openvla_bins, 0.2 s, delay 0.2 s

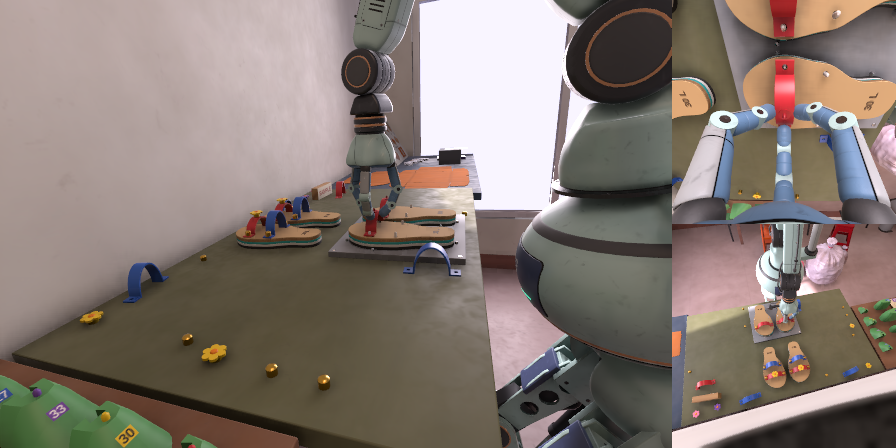R 73 -26 673, 6 95 30, 64 19 -75, 22, tips 0 -19 146, 17 11 146, -15 9 145. Base. Camera 254, -8 -95 -29

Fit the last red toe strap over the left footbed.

128 128 128 128 128 128 34 128 128 128 128 128 128 128 128 128 128 128 128
